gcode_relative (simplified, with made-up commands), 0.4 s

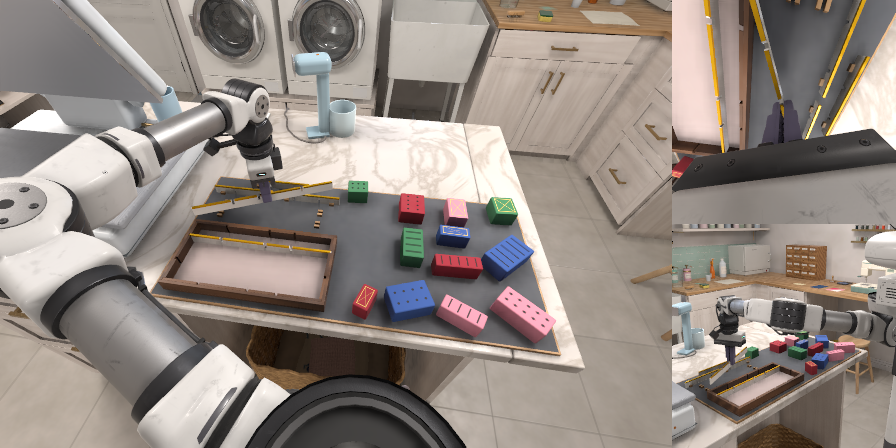R 737 245 960, 0 1 -100, 91 41 1, 3. Base. Head 9 49. Camera 247 12 1451, 65 10 -75, 15 -99 0

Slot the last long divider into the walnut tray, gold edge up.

G91 G1 X-37.0 Y-1.0 Z-0.1 A-0.2 B0.2 C33.9 S0.1
